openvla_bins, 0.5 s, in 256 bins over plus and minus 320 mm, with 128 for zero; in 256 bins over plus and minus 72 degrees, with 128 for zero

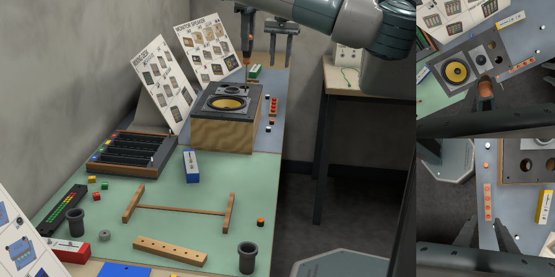R 277 -292 1793, -1 91 42, -94 -16 31, 46. L 133 -314 1569, 0 91 42, 48 -37 80, 29. Base. Camera 1451, 1 -91 -42

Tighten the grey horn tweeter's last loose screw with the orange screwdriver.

128 128 128 128 128 128 92 128 119 124 128 92 112 0 128 128 128
